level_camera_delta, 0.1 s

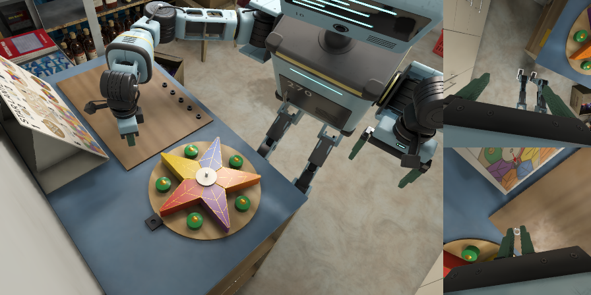R -204 721 567, 0 100 0, -33 0 94, 14. L 413 546 388, 0 100 0, -80 0 60, 110. Base. Camera 784, 7 79 61, 100 -9 0

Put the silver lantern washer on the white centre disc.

R545488477500500499486 B500500500
